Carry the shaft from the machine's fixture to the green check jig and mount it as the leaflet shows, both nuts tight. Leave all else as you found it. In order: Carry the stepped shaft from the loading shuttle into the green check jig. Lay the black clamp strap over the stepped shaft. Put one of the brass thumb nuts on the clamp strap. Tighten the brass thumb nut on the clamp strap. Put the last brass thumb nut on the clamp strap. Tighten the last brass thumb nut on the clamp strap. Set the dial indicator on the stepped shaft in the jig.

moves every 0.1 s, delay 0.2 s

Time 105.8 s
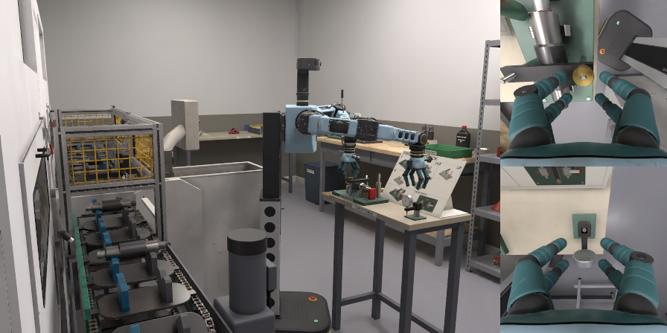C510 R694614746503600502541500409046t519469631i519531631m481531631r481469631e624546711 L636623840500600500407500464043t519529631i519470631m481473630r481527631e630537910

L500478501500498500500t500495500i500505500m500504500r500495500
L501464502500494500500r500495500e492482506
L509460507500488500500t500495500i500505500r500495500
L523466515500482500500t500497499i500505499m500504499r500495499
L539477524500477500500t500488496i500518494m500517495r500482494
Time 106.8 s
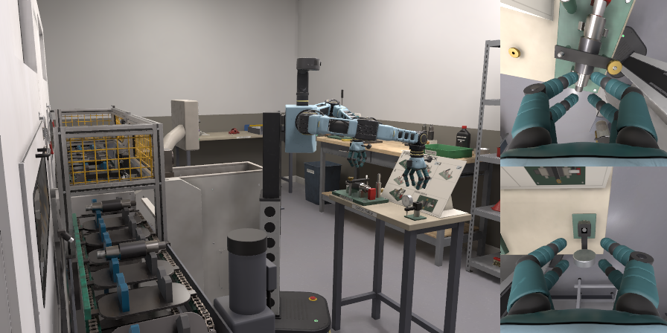C510 R694614746503600502541500409046t519469631i519531631m481531631r481469631e624546711 L651608849500600499422499437015t519517629i519486629m481485628r481514628e622532917

L560500538501474499500e507500493
L560500537501474499500
L557504535501474499500
L551509532501475499500
L543517527501475498500
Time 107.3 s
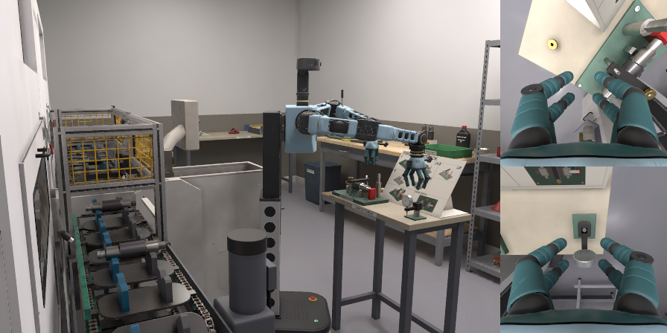C510 R694614746504600502541500409046t519469631i519531631m481531631r481469631e624546711 L678608865499600500452499412029t519523631i519478631m481478631r481522631e625533915

L533526522501475498500
L523537515501474498500
L514546509501474498500
L507553505501475499500
L502557502500475499500
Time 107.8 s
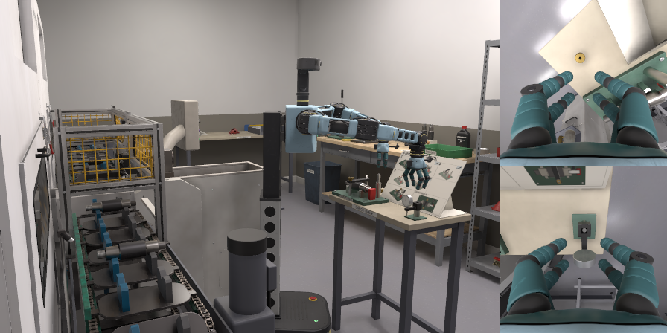C510 R694614746504600502541500409046t519469631i519531631m481531631r481469631e624546711 L693617875499600500485500401029t519523631i519478631m481478631r481522631e630539909

L500550500500479499500
L498533499
L498516499e504504493
Le502499496
L498501500500499499500
